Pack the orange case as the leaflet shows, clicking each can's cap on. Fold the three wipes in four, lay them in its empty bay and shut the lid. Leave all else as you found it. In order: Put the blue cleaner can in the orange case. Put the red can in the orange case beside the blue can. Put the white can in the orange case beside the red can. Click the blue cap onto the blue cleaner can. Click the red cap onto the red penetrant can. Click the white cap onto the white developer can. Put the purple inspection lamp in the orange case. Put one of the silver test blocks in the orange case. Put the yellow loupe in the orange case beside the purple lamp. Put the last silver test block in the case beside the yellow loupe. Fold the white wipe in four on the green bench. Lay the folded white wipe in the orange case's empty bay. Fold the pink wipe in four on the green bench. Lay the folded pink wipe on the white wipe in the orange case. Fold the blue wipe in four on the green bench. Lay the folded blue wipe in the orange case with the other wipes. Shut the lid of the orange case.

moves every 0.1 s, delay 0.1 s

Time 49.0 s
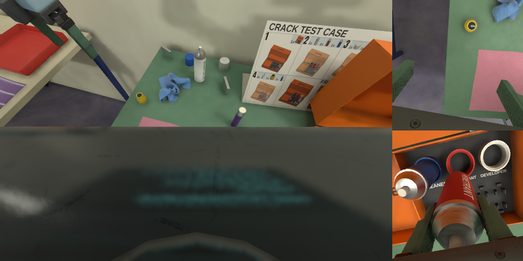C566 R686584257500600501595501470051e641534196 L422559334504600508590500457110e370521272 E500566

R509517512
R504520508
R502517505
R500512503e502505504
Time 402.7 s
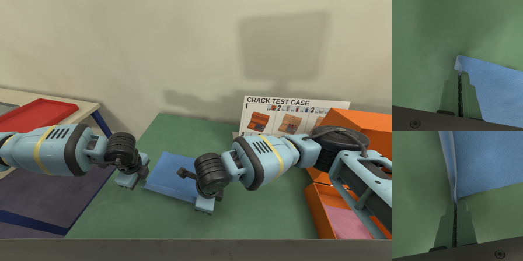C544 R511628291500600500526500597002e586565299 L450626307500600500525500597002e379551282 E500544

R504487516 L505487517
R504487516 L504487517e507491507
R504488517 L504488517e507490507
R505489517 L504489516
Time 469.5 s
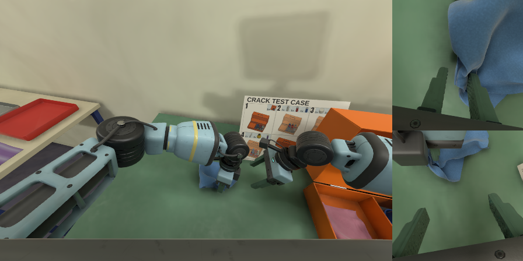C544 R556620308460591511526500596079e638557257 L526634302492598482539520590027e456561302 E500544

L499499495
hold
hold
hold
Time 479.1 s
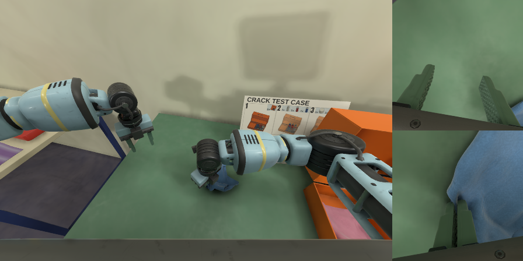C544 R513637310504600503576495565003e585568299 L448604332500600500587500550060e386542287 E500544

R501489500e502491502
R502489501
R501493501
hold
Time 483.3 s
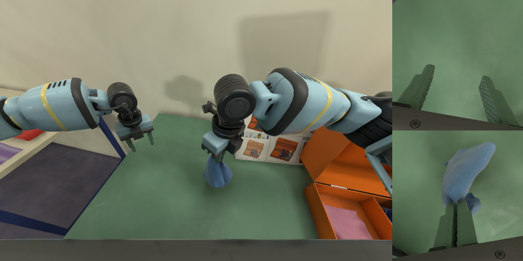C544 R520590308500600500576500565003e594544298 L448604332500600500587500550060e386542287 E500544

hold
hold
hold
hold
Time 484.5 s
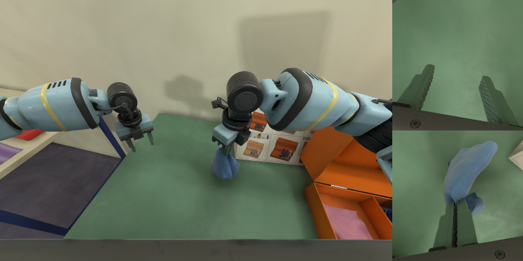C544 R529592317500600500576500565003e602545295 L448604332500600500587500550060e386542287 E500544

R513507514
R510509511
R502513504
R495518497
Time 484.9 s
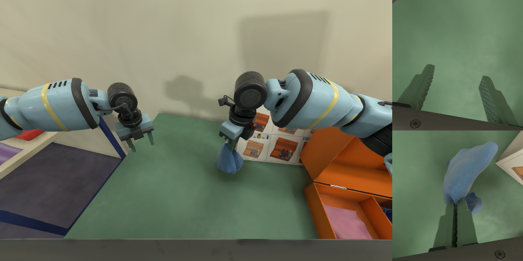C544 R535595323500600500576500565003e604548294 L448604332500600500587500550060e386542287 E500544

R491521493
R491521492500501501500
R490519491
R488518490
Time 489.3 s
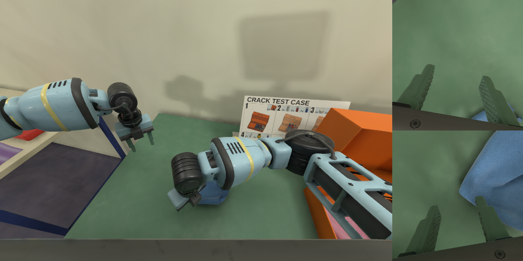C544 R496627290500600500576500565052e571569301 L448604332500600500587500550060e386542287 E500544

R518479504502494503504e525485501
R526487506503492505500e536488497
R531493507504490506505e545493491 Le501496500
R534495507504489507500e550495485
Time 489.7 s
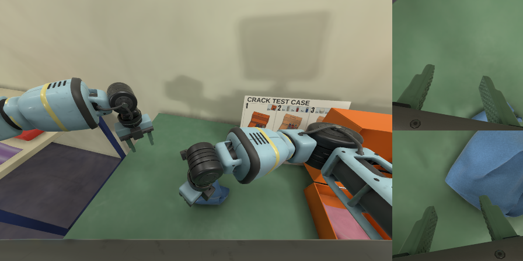C544 R506620292492600504568502573061e586564299 L448604332500600500587500550060e386542287 E500544

R535496507504489507504e552495481
R535497507505489507500
R534496508505489507504
R534495508504489507500
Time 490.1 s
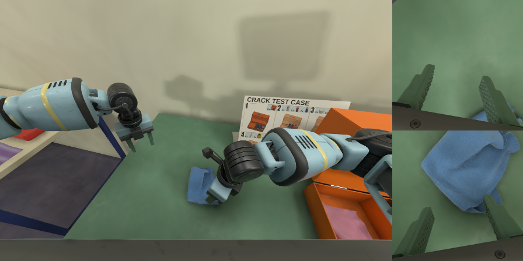C544 R521618295480598509555504584069e608563289 L448604332500600500587500550060e386541287 E500544

R534495507504488506504
R534495507505488506500
R534495507505489507505
R535496507504489507500
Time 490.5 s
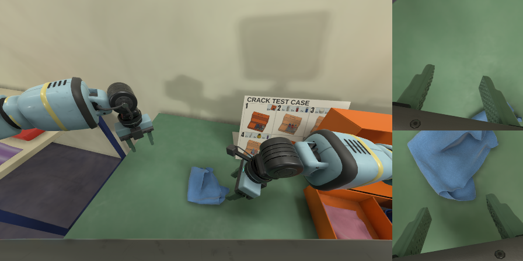C544 R534616298470595510541503591078e623561278 L448604332500600500587500550060e386541287 E500544

R534496506504489506500
R527496505504491505500
R519497504503494504500
R510499503501497502500
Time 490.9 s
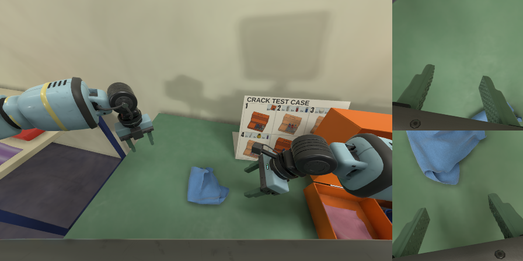C544 R548614300459591511526500596078e637557258 L448604332500600500587500550060e386541287 E500544

hold
hold
hold
hold
hold
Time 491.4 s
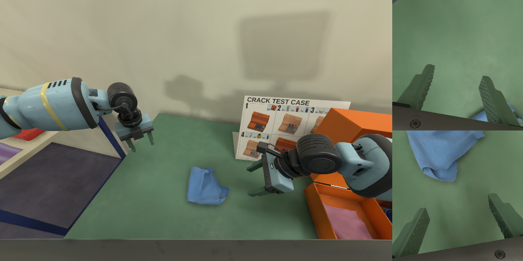C544 R549615300459591511526500597078e638557257 L448604332500600500587500550060e386541287 E500544

R499500499
hold
hold
hold
R503502499500498500503 L506501496500497501500
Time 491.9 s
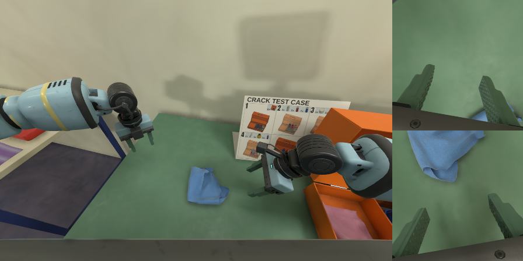C544 R549614300459591511526500597078e638557257 L448604332500600500587500550060e386541287 E500544

R506503499500497500505 L514502492499494501496
R510504498500495501500 L523503487498491501500
R513505498500494501500 L528504483498488501497
R514505498500493501500 L531504482498487501500
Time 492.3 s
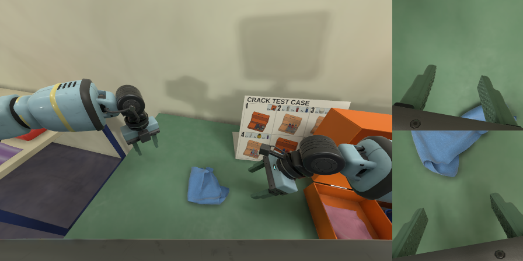C544 R553616299457590508519501598083e639557254 L457605327499600497579502561053e391542291 E500544

R513505498501493502504 L531504482498487501497
R513506497501493502500 L531504482498487501500
R514506497500493501500 L531504481498487501497
R514505497500493501500 L531504481498487501500e523498511
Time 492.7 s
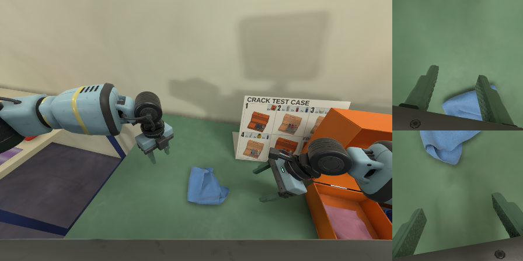C544 R558618298455589504510500600087e641556249 L469607320498600494568505574047e397542295 E500544

R513505498500494501503 L531505482498487501497
R510505498500495501500 L531504482499487501500
R507504498500496500500 L531505481498487501497
L531504482498488501500
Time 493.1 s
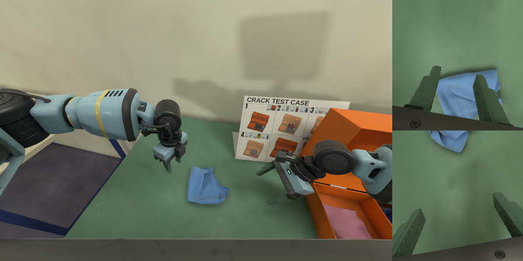C544 R563621297453588500500500600090e642556246 L484609311497600491550509586041e410543301 E500544

R502500500 L531504482498488501497
L531504482498487500500
R500500500 L531506483498487500497
L530509483498488501500
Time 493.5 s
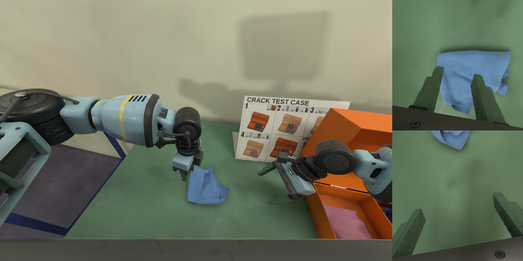C544 R564621297453589500500500600090e642556245 L497611303498599487532513594035e422545304 E500544

L528513484498489501500e529505505
L527517486498491501500
L525520487497492502496
L525522488497492501500
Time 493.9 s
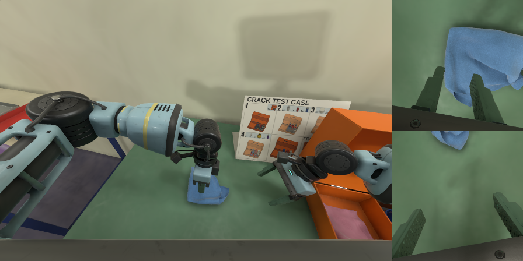C544 R564620296453589500500500600090e642556245 L508617297498599484519516597031e431547305 E500544

L524523488498493501500
L519519490498495501500
L514513493498496501500
L507507497
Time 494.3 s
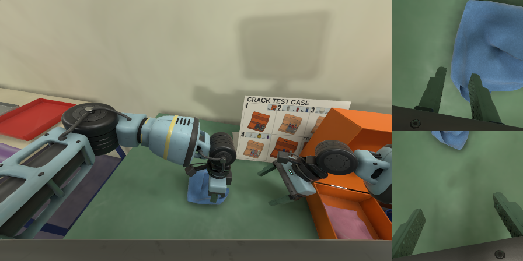C544 R564620296453589500500500600090e642556245 L518626292497598479509521597031e444555304 E500544

L502502499
hold
hold
L501505500
L502511500
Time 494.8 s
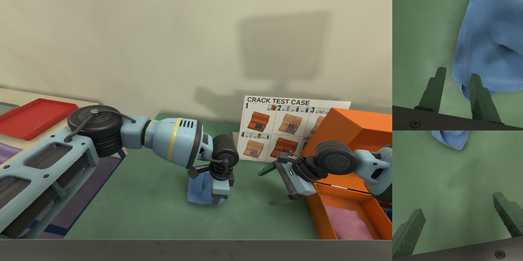C544 R564620296453589500500500600090e643556245 L518627291498598479509521597031e444555304 E500544

L502514499
L501514499
L501514499
L502512499
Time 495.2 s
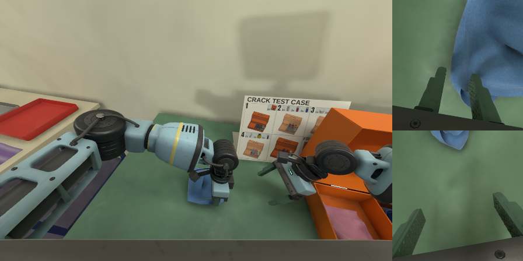C544 R564620296453589500500500600090e642556245 L519632291497598479509521597031e446559304 E500544

L501507500
hold
hold
hold
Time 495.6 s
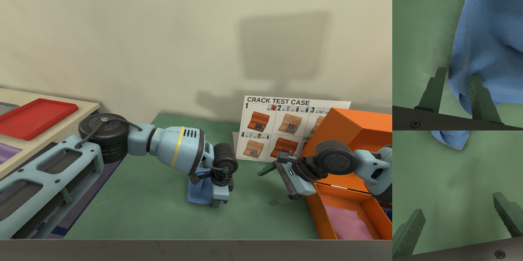C544 R564620296453589500500500600090e642556245 L519635291498598479509521597031e446560303 E500544

L500501501500500500494
L500501502500500500488
L500501502
L501500502500500500494
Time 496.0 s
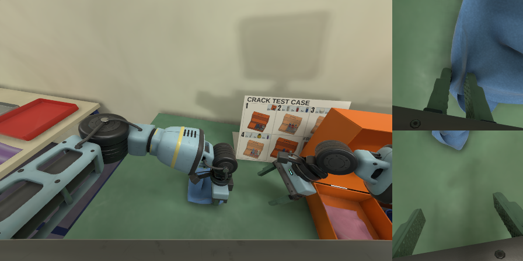C544 R564620296453589500500500600090e642556245 L519635292498598479509521597019e446560303 E500544

L501500502
L500500502500500500495
L500501502
L500501503500500500495
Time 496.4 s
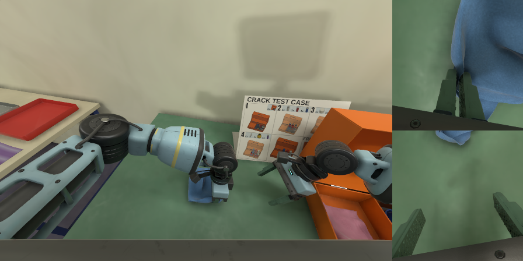C544 R564620296453589500500500600090e643556245 L520635293498598479509521597006e446560303 E500544

hold
L500501502
hold
hold
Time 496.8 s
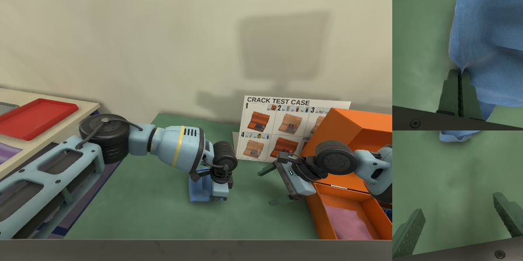C544 R564620296453589500500500600090e642556245 L520636293498598479509521597003e446561303 E500544

hold
L499496501
L498491501
L498489501
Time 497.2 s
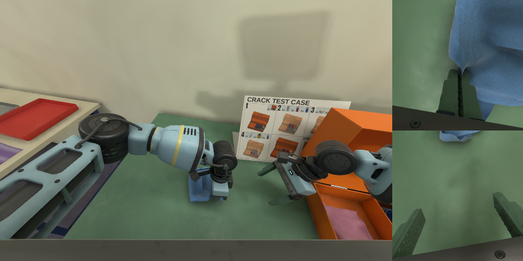C544 R564620296453588500500500600090e642556245 L519634293498598479509521597003e446559304 E500544

L498489501
L498489501
L498490500
L499494500
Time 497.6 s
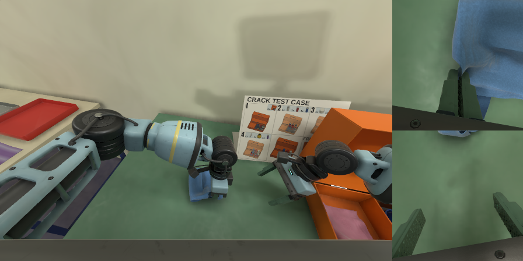C544 R564620296453588500500500600090e642556245 L518629294498598479509521597003e444557304 E500544

hold
L500500500
hold
L500499500501499500500
L498497500502496500500
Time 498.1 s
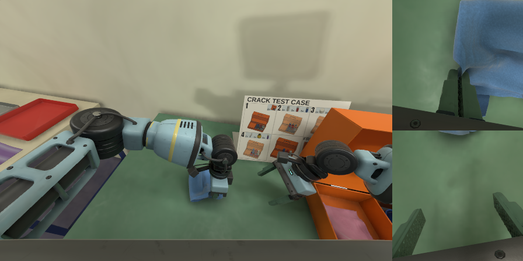C544 R564620296453589500500500600090e643556245 L518629294498598480508521598003e444556304 E500544

L496494500502493500500
L493491500503488500500
L492489500505485501500
L491487500506484501500
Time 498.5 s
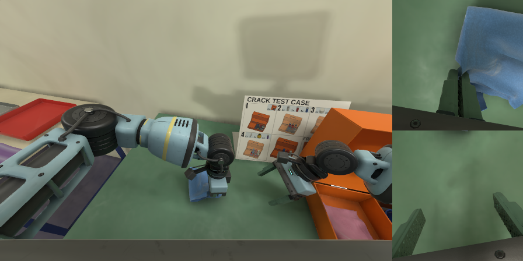C544 R564620296453588500500500600090e643556245 L516625294500599485492515599003e440553305 E500544

L491487500506483501500
L491487500506483501500
L490487501505484502500
L490487501505484502500e493483499
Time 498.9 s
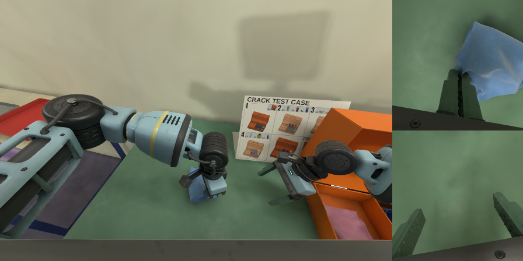C544 R564620296453588500500500600090e643556245 L512620294501600493471508595003e437549305 E500544

L491488500506483501500
L491489500505483501500
L489493500502483501500
L489494501501483500500
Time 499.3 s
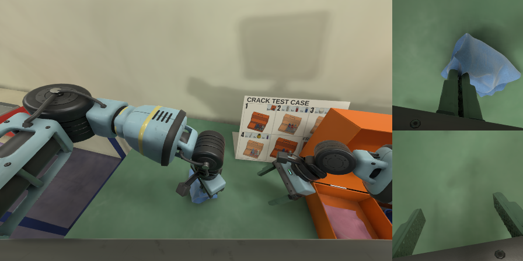C544 R564621297453589500500500600090e642556245 L507615294500600500445500583003e432542305 E500544

L490496501500482500500
L490497501500482500500
L490497501500483500500
L490497501500483500500
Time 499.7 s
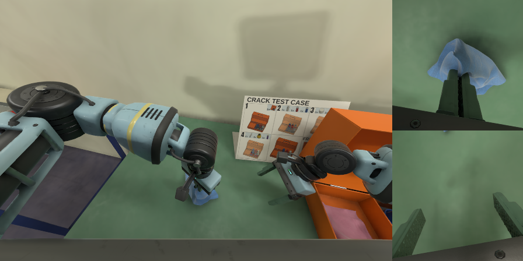C544 R564621297453589500500500600090e642556245 L503614295500600500427500568003e429541305 E500544

L490497501500482500500
L489496501500482500500
L489496501500483500500
L489497501500483500500e491494498
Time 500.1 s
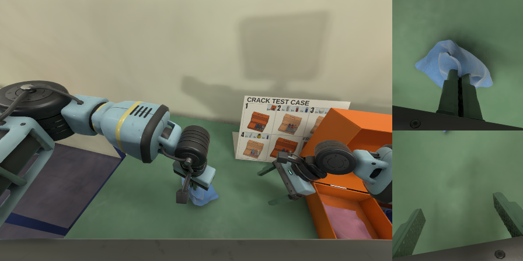C544 R564621297453588500500500600090e642556245 L498612295501600500410500544003e423541304 E500544

L490497500500482501500
L490497500500482500500
L490497501500483500500
L489498501500483500500
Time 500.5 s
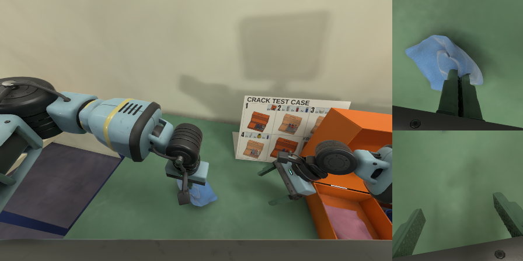C544 R564620296453588500500500600090e642556245 L494611295500600501402500519003e418538302 E500544

L489500501500482500500
L489502502500482500500
L489503502500483500500
L489504502500483500500
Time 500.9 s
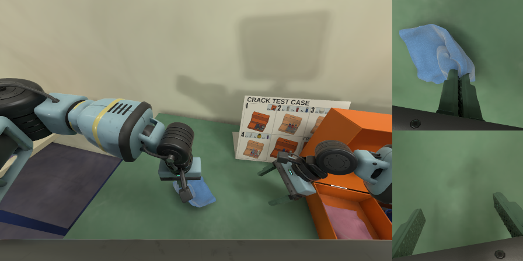C544 R564620296453588500500500600090e642556245 L489611296500600501400500492003e413539301 E500544

L490505502500482500500
L490505502500482500500
L489504502500483500500e490499496
L489504501500483500500e490499496
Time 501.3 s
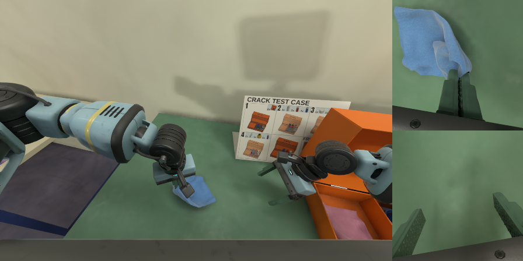C544 R564620296453588500500500600090e642556245 L484613297500600500406500466003e409540300 E500544

L489504502500482500500e490501496
L489506502500482500500e490503497
L489504502500483500500
L489504502500483500500
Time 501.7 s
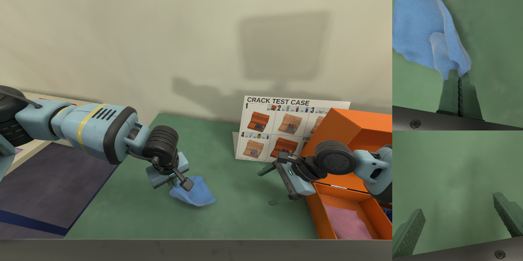C544 R564620296453589500500500600090e642556245 L480615298500600500418500443002e405540298 E500544

L490504502500482500500
L490505501500482500500
L489504502500483500500
L491503502500487500500
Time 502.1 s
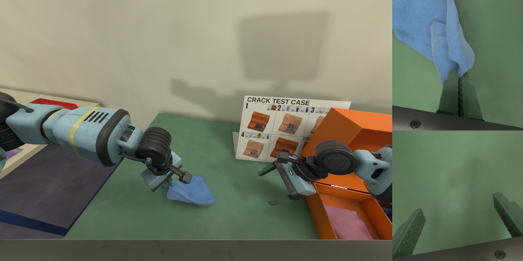C544 R564620296453588500500500600090e642556245 L475617299500600500436501423002e400542296 E500544

L494502501500490500500
L497501501
hold
hold
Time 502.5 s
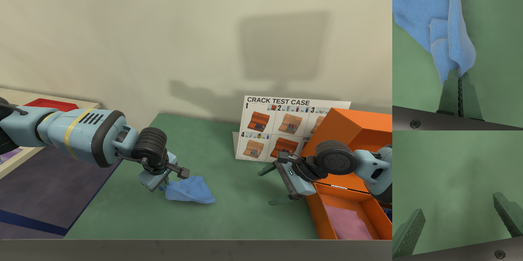C544 R564620296453589500500500600090e642556245 L473617299500600500443501418002e398543295 E500544

hold
R494501499501499499495e498498506
R487502498501499497486
R479502498501499494500
R473503496500499493492
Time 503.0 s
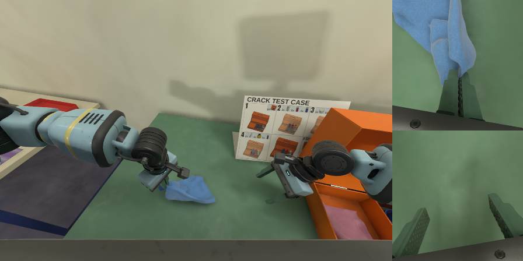C544 R560621296456590500499499600076e640556251 L473617299500600500443501418002e398543296 E500544

R471503496501499492500
R471503496501499492491
R471503496501499492500
R470504496501499492491
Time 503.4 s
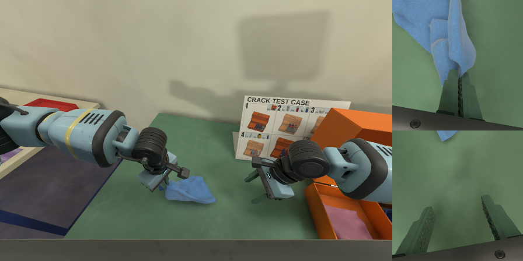C544 R547622295467595500497499600059e632560266 L473617299500600500443500418002e398543295 E500544

R470504496501499492500
R471503496501499492491e467504536
R471504496501500492500e465503535
R472505497501499493495e462504532
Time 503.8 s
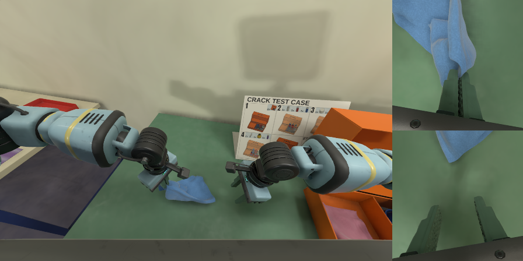C544 R536624293478598501495498600041e622562278 L473617299500600500443500418002e399543295 E500544

R473510498501499493500 L500501499
R474513500501499493496
R475517501501498492500 L500500500
R477518501502498492500
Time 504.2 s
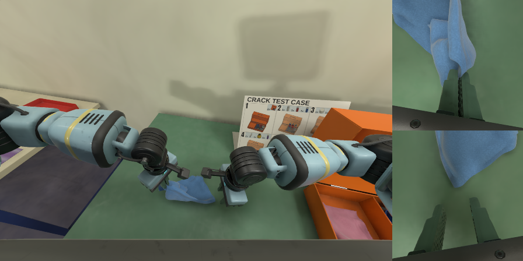C544 R523629293491600502493497600032e601566293 L473617299500600500443501418002e398543295 E500544

R482515501502499494500
R487510501501499496500
R493505501
R498502500500500500497
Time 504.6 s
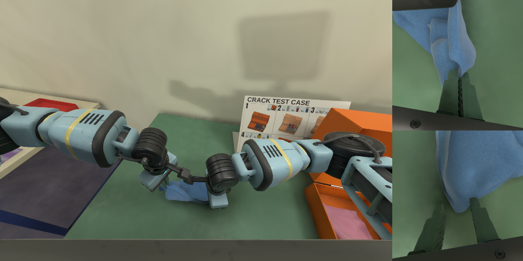C544 R516634294499600504491496600032e591569297 L473617299500600500443501418002e399543295 E500544

R501500500500500500500
hold
R500500500
hold
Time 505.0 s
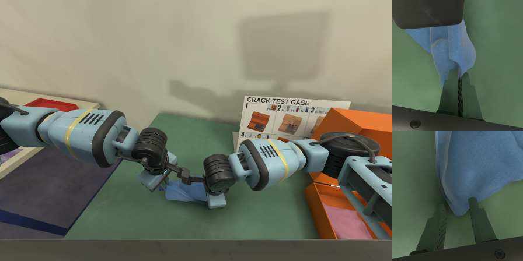C544 R516635294499600504491496600029e591569297 L473618299500600500443501418002e398543295 E500544

hold
R501505499
R503510499
R503513498
R503512498
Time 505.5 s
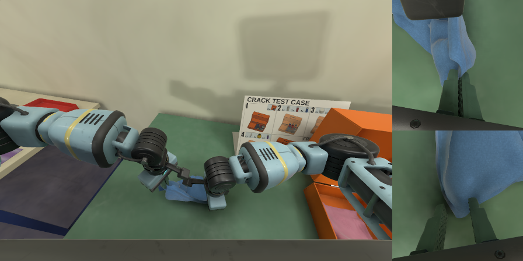C544 R517638293500600504491496600029e592571296 L473618299500600500443501418002e398543295 E500544

R502507499
hold
hold
R500501500
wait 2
R499501502500500500493
R499501504500500500486
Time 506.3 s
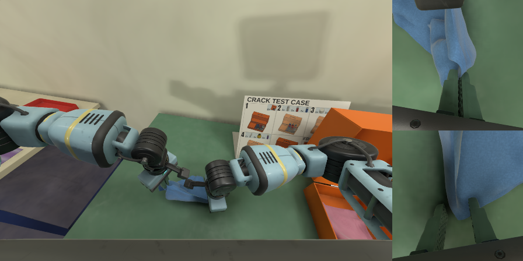C544 R517640293499600504491496600029e592572295 L473618299500600500443501418002e398543296 E500544

R499501505
R500501504500500500493
R500501504
R500501504
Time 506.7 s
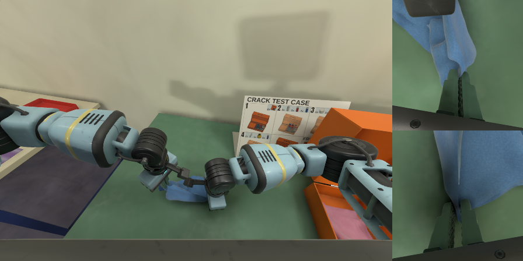C544 R517640295499600504491496599008e592572295 L473618299500600500443501418002e398543296 E500544

R499501504
R499501504
hold
hold
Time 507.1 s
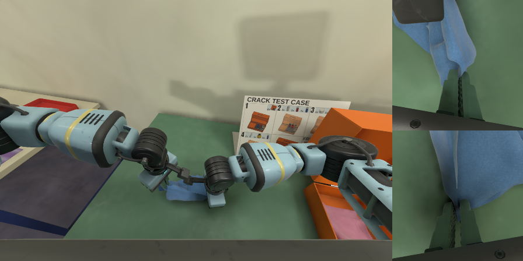C544 R517640296499600504491496599008e592571296 L473618299500600500443501418002e398543296 E500544

hold
R500496501
R500491501
R500489501500500500495
R500489500
